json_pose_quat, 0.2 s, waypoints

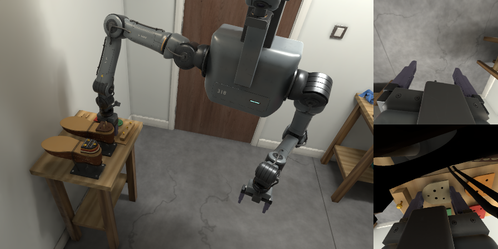R 130 -625 30, 0 0 -100, 14 -99 0, 66. L 260 188 78, 0 0 -100, 0 -100 0, 94. Base. Camera 956 88 1014, -72 -24 -65, -39 92 9
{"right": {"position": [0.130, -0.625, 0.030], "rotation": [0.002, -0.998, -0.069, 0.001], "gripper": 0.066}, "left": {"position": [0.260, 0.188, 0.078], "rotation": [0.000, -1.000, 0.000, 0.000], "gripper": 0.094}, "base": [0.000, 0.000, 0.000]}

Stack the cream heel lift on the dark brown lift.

{"right": {"position": [0.130, -0.625, 0.050], "rotation": [0.002, -0.997, -0.076, 0.001], "gripper": 0.056}}
